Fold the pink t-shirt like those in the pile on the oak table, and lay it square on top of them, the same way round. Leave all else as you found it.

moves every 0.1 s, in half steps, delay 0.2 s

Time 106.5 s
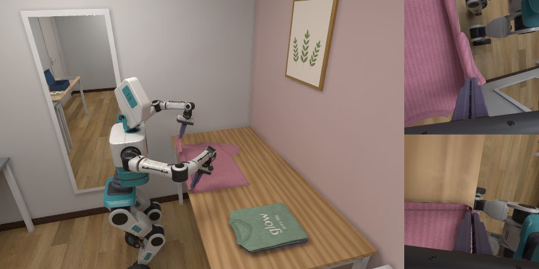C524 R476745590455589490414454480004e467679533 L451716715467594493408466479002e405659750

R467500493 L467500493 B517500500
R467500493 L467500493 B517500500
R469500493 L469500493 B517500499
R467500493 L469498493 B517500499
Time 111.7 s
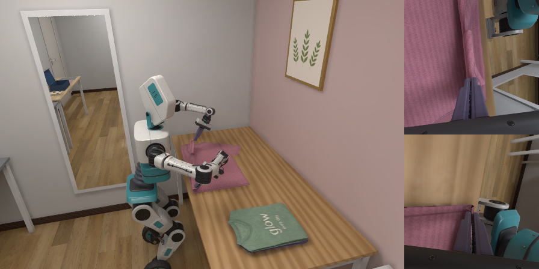C524 R483747591434573485428432484004e497683535 L482728722449585489417447481002e447664753

R506506501498500512500e511504522 L525542506499500508500
R504506501498500512500 L519540505499500508500
R502506500496500510500 L515540504499500506500
R502504500496500510500e508502515 L512538504499500506500
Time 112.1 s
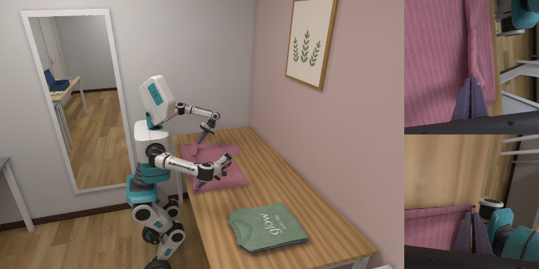C524 R484748592427566484435425485004e499683539 L488737723443581487421442482002e455669747

R502504500498500510500 L510536502499500506500
R502502500499500508500e506498513 L508534501499500506500
R502502500499500508500e507494517 L506530501499500504500
R502504500499500506500e507496517 L502526500499500504500
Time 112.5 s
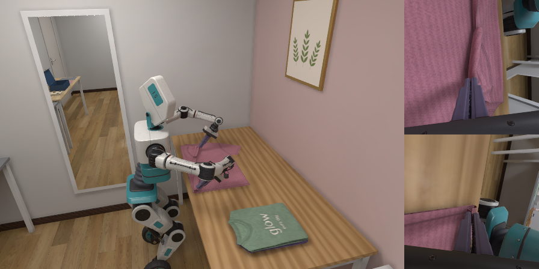C524 R485749592422561483441420487004e500684543 L491745724439578486424438483002e460675743

R500504500e503498507 L500516500
L500506500
R500498500500500500500
R500498500
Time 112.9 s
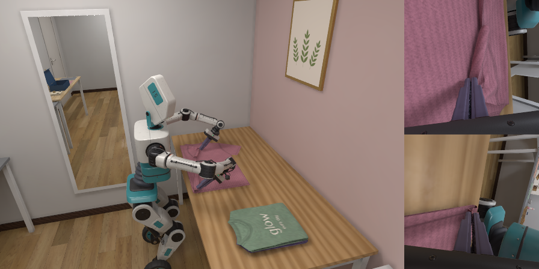C524 R485749592420558482444418487004e501683544 L491750724437577486425436483002e462678741

hold
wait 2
R496494499500500500513 L496496499500500500515
R492490499500500500526 L490492496500500500528
R492486499 L488490496
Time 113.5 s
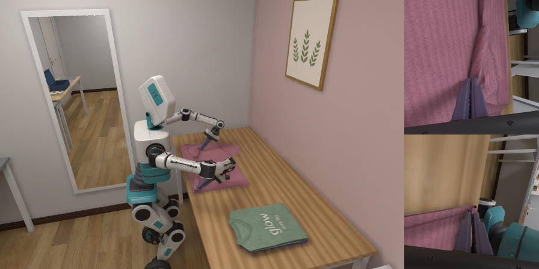C524 R485749592420558482444418487004e501683544 L491749724437577486425436483002e461677742

R492486499500500502538 L488490498500500500540
R492488499 L488488498498500500533
R490488496500500500524 L488488496498500502524
R490486496 L488490498500500502500
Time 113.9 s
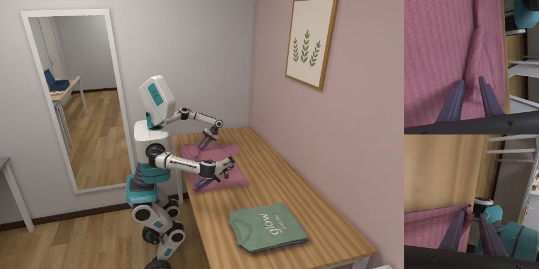C524 R483746591420557482444418487042e500682543 L488747723438577486425436483043e459676745

R492488499 L488492498
L492494499
R498498500
hold
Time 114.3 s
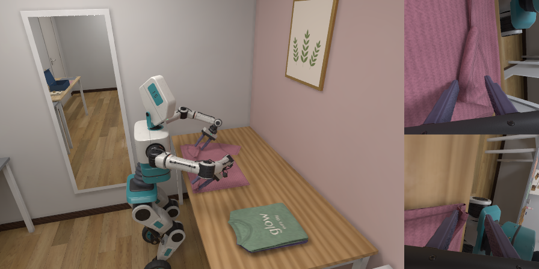C524 R481744591420558483444418487055e500681541 L486745723437577486425436483055e457675746

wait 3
R506498501 L506498501500500498500
R512496502500500498500 L512494502
R516494503501498494500 L514492504501500496500
R516494503501498494503 L514492504501500496503e505488495
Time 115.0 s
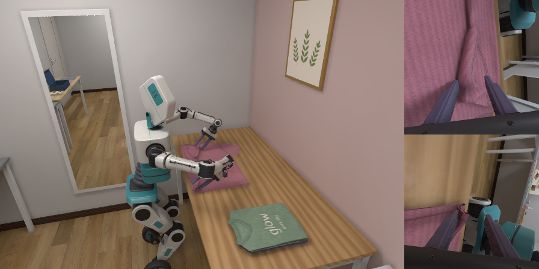C524 R482743591420558483444418487055e500680541 L487745723438577486425436483055e458675746

R515492504501500494500 L514492502501500496500
R517494505501500494500 L516492503503500496500
R518494503501500494500 L514492504503500494500
R516492503501500494500 L512492502501500494500
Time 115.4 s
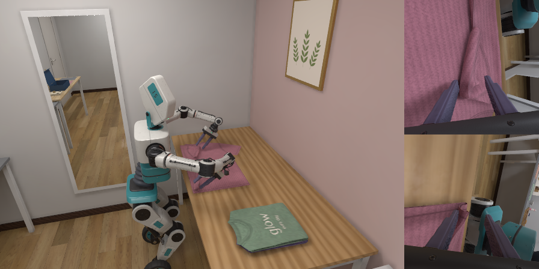C524 R485742592423561483440421486058e500678542 L490743724440579486423438483058e459673744

R512492504501500492500 L510492502501500494500
R510494504501500492503 L508492501501500494504
R508496501502500486500 L506494501502500490500
R506498501505500479503 L504496501503500484500
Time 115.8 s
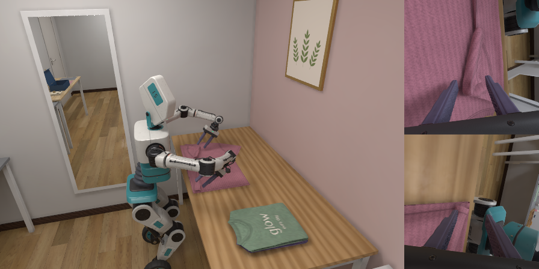C524 R489740593426565483436424486061e500677542 L493741724443581487421442482062e458671745

R506498503506500473500 L502496500505500479500
R506498503507500469503 L504496499506500477505
R506498503507500467500 L502496498506500477500
R506498503507500467500 L500496498504500476503
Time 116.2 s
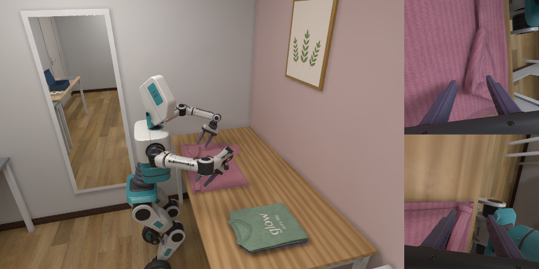C524 R490740593439578486424437483067e497672536 L493740724454588490414453480067e452668750

R503498505507500469500 L499496496504500476500
R503498507507500469505e478478472 L497496495506500477500e460486524
R501498504507500471500 L495496495506500477500
R499496504507500471500 L493496493504500476505
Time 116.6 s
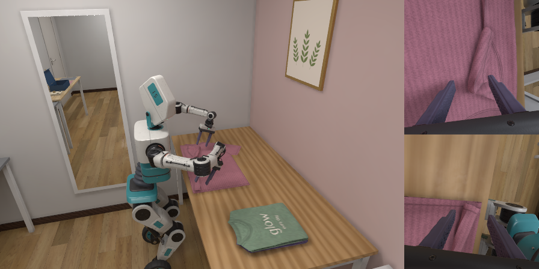C524 R491739594460591490411459480072e493668529 L493739724471596494407471479070e443665756

R499496506506500473500 L493498493503500478500
R497498506506500473504 L493498493503500480500
R497498506506500475500 L491498492503500480500
R495498505506500477500 L489498492505500483503
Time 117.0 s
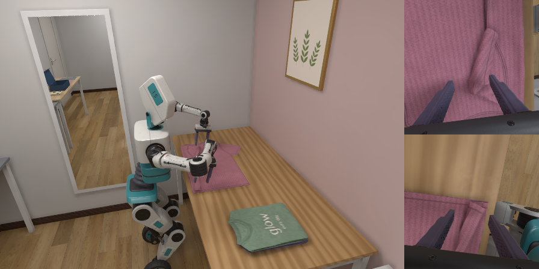C524 R491739595481598495404480478076e488666524 L492739722488599497403488478075e433665761

R493498503505500479500 L489500492504500485500
R495498503505500481504 L489500492502500486500
R495498503505500483500e489482494 L489498492502500486500
R495498503504500485500e488472498 L491498492502500488500
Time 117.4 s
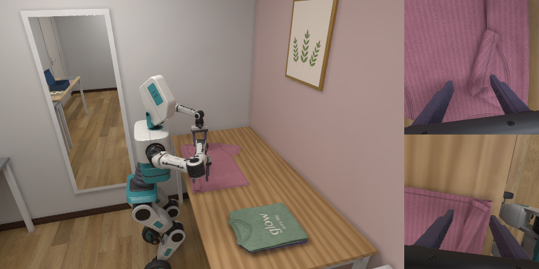C524 R490738596499600499403499478080e486665521 L490738720502600501402502478078e427666763

R496498501502500490500 L493500495501500494500
R498500500 L498502500500500498503
L500500500
hold
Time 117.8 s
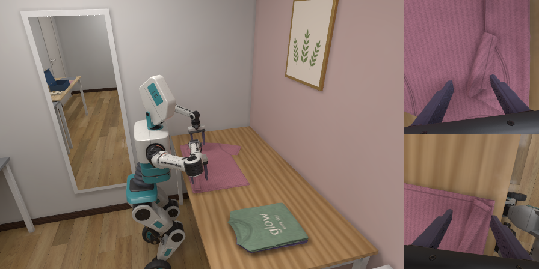C524 R489738596509600502403509478080e484661521 L488738719509600502403509478078e423667764

hold
hold
hold
hold
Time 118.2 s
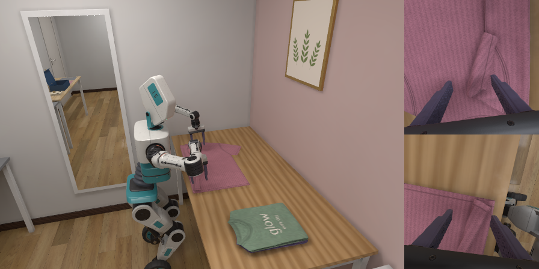C524 R489738596509600502403509478080e484661521 L488738719509600502403509478081e423667764

R496510510500496502500 L493510495500508498500
R495520517500492502503 L487520490501516494500
R497524520500490502500 L487524490501518492500
R499524518500488502505 L489520490499516492500
R501520516500488502500 L494518489499518492500
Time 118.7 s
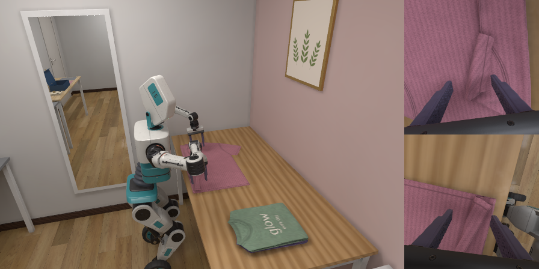C524 R488742599507600502404507473080e487662524 L486741718513599502402513487081e421668765

R500518514500490502500 L495518491499518492500
R502518512500490500500e512500516 L497516493501518492500
R504518511500490500504 L499514494501518492500
R505514509500490502500 L501514494499518492500
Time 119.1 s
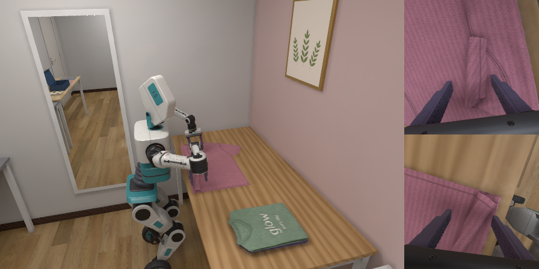C524 R489746602506600501406506465085e491663528 L485745716519598500402519500081e417671766

R505514507500490502500 L503514496499516494500
R507514505 L509512497501510496500
R508512503500496500500 L511512498500504498500e509492497
R510508504 L515508496e512490498
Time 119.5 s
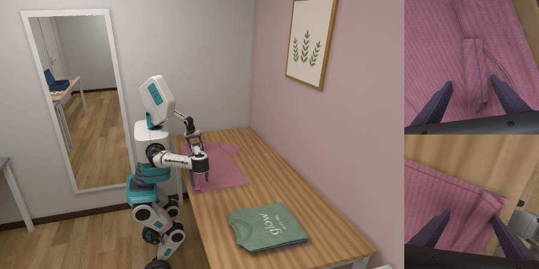C524 R490749604505600502409505459089e492664530 L486748715523597497403523512081e415672767

R514504504 L518502499
R516500503 L523500498
R518500501 L525500498
R522500501 L527500498
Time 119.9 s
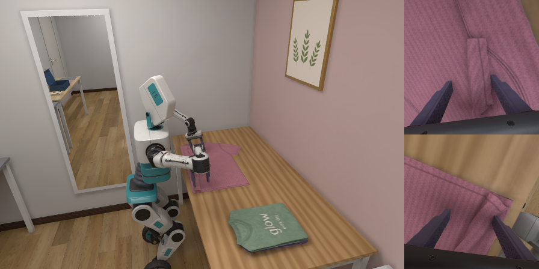C524 R492750605505600502409505458089e493665531 L490749714524597497404524512081e419671766

R524500502 L529500498
R524500504 L531498497
R526500502 L533498497
R526500502 L533498497
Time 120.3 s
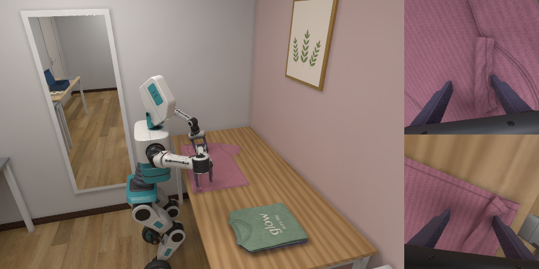C524 R497750605505600502409505458089e493666531 L496749714523597497404523512081e425670764

R524500502 L531498497
R524500502 L531498497
R526498502e502494502 L531500497
R526498504e503494505 L533500497
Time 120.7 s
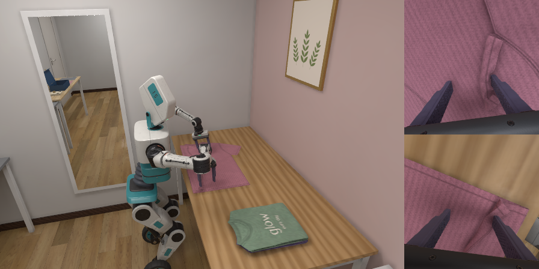C524 R503750606505600502409505458089e494666532 L503749713523597497404523512081e431669762

R526498504e503498505 L533498497
R526500502e503502505 L533498497
R526498502e503502505 L531496497
R526498502e503496507 L529496498
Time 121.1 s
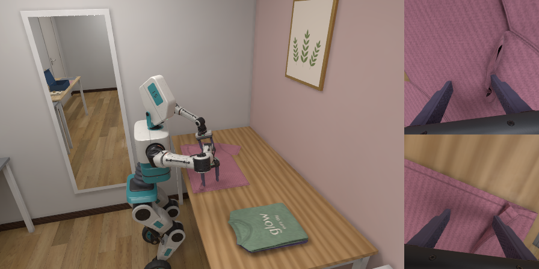C524 R509750606504600502409505458089e494665533 L510749712523597497404523512081e436669760

R522496501 L527496498
R520490503 L523490498
R518482503 L518484499
R516476501 L518476501
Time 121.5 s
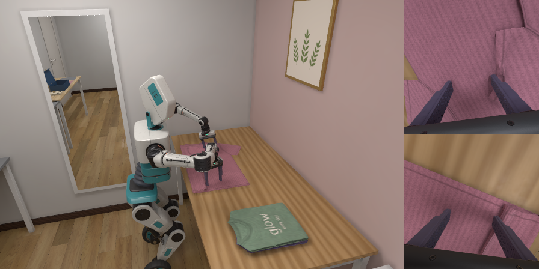C524 R514749607504600502409505458089e495665534 L516747712523597497404523512081e441668758

R514472500 L516472501
R508482501 L508480499
R502494500
hold
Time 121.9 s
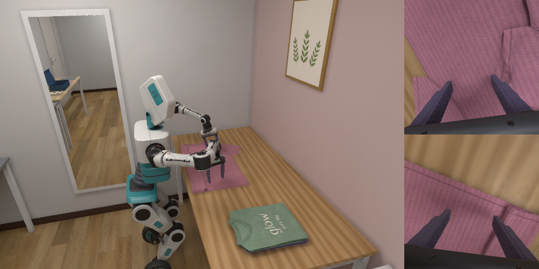C524 R516744607505600502409505458089e495663534 L519742712523597497404524512081e442666757

hold
R506500501 L508498503498494498497
R512500500500502500497 L515496506496486497496
R516500501 L519494509496482497500
R516500499500502502500 L521494507496482497500
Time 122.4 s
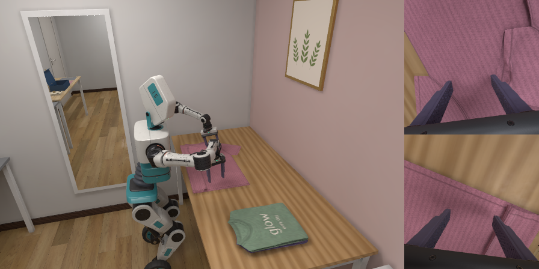C524 R517744607505600502409505459089e495663535 L520742712525597497403525508081e442667756

R518500499 L523494510497480495500e507494495
R518500499500504500496 L525494510497478495496e507494495
R520500499 L526492512497476495500e509496493
R522500500500502500500 L526494512495474495500e509498493
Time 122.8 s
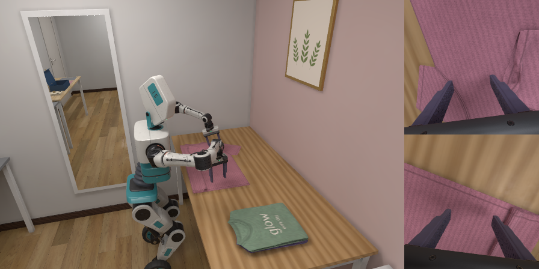C524 R521744607504600501408504460082e496663536 L524741715527596498404527493073e444666755

R524500500500504500500 L528494513495472495500
R524500500500504500495 L528494513495472495495
R524500500500502500500 L528496513495472495500
R524498500500502500497 L530496515495470495500
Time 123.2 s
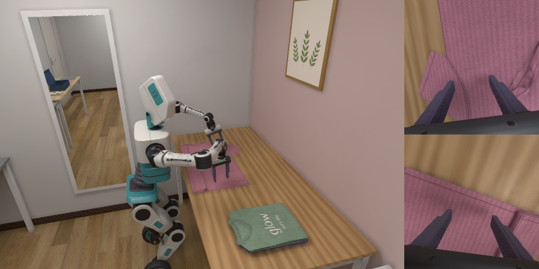C524 R526744607504600501407504463077e497664537 L530739717530595500408529473068e446665754

R527498498500504500500 L530496515493468495500
R527500498500504502500 L532496515493468493495
R528500500500504502500 L534496516495468493500
R528500500500504500495 L534496516495468495497
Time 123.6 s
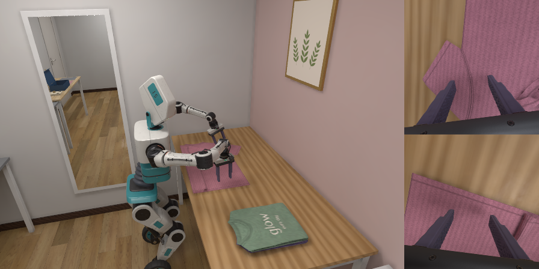C524 R532744607503600501406503465074e498665539 L537738720533594503418531451063e448666752

R529500498500504500500 L532498515493468495500e519496485
R528500500500504500497 L532500515493466493500
R528500500500504500500e506496515 L534500514491468492500
R529500498500504500497 L532502513489468494497
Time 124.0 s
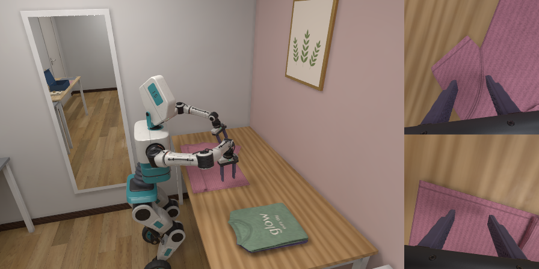C524 R538744607502600501405502468066e499665542 L544738724536593507434531431060e452666749

R531498499500504500500 L532502513487468494500
R528498500500504500497 L532502513487470492500
R526500500 L532504513487470492500
R526500500500502500497 L531504511487470494500
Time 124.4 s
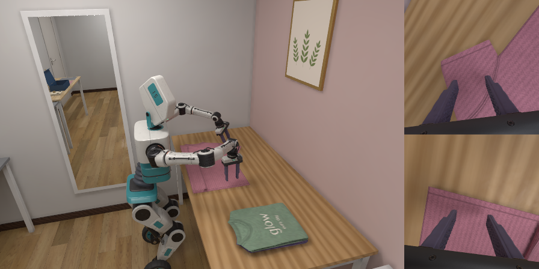C524 R544743606501600501404502471060e501665545 L552738727538592508455526415057e456668747

R527500498500504500500 L531504511487470494500
R527500498500504500500 L531506511489472492496
R526500500500504500500 L528506513489472492500
R524500500500504500496 L526508512489474494500e514506486
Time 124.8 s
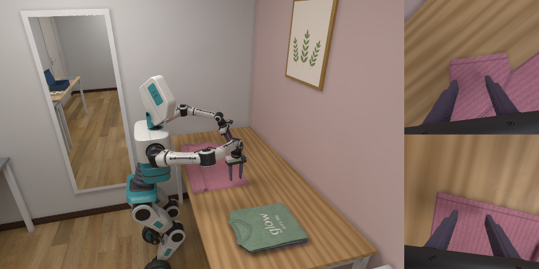C524 R550744606501600501404501473057e502667549 L558739729541591508476519405057e459670744

R522500500 L527508510489476494500e512504486
R522500500500502500500 L525508510491476494500
R522498500 L523508510491476494500
R520498499500504500496 L523508510491478494500
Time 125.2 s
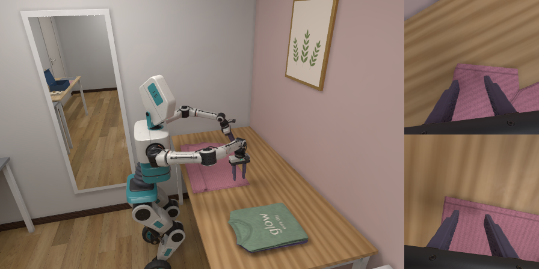C524 R555743606500600501403501475053e503667552 L564741732543590509496511401053e462672740

R518500501 L521508507493480495497
R516500501498502500500 L519506507492482497500
R516500501498502500500 L517506507492484497500
R514500500500502500500 L515508506494484497500
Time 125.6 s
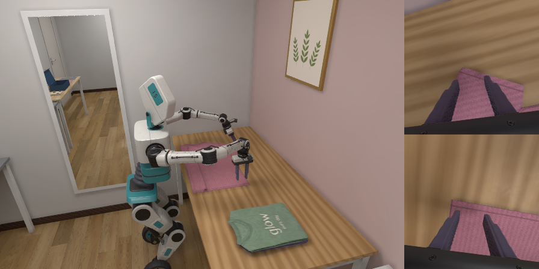C524 R560743606500600501403500477049e504668556 L569743734545589510513505401053e465674737

R508500499 L510504504496490497500
hold
hold
hold
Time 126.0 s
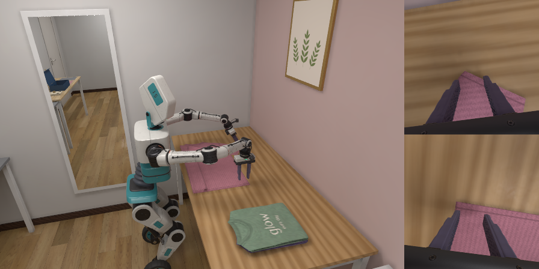C524 R562743606500600501402500478049e505669558 L571744735545589510522500402050e466676735

hold
hold
R500516498 L502514500
R501534496 L504528501
R503542496 L506534499
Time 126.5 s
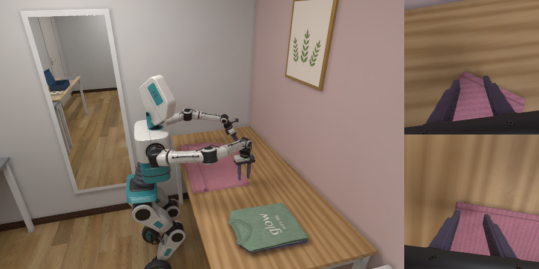C524 R562743606500600501402500478049e505669558 L571744735546588510522500402050e467676735

R503538496e502514502 L504530499500500498500
R500522498e503504505 L502518498
hold
hold
